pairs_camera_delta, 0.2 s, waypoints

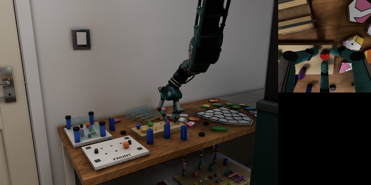R 152 119 1026, 3 97 22, 100 -2 -3, 33, tips 0 -25 152, 21 12 152, -21 12 152. Base. Camera 381, -3 -98 -22

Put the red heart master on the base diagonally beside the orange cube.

position x=+0 y=+1 z=+0 rotation rx=+0.1 ry=+0.0 rz=+0.0 grip=+1 thumb thumb_x=+0 thumb_y=+0 thumb_z=+0 index index_x=+0 index_y=+0 index_z=+0 middle middle_x=+1 middle_y=+0 middle_z=+0
